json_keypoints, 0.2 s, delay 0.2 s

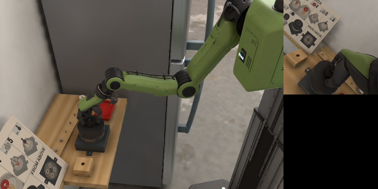R 622 -184 117, 3 2 -100, 99 -11 2, 28, tips 12 17 124, 16 75 125, 6 45 64, -10 43 56. Camera 570 655 951, -14 -75 -65, -98 19 -1
{"arm": {"points": [619.2, -186.5, 237.0, 598.5, -181.4, 116.5, 646.2, -186.9, 117.7], "thumb": [11.9, 17.0, 124.4], "index": [16.1, 75.3, 125.5], "middle": [6.3, 44.8, 63.7], "ring": [-9.9, 42.7, 56.2]}}

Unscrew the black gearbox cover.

{"arm": {"points": [630.2, -192.9, 240.0, 588.4, -195.2, 123.2, 651.3, -199.3, 117.9], "thumb": [14.3, 6.6, 124.4], "index": [15.1, 86.4, 125.5], "middle": [6.3, 43.6, 73.7], "ring": [-9.9, 40.1, 64.5]}}
